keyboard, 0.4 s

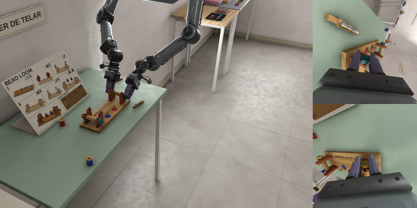R -264 893 1427, -18 90 -39, 36 43 83, 24. L -156 894 1380, -35 50 -79, -20 -87 -45, 29. Base. Camera 952, 1 57 82, 100 -1 0

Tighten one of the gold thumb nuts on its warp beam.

R> d1 w1 i7 l4 x5 L> x9
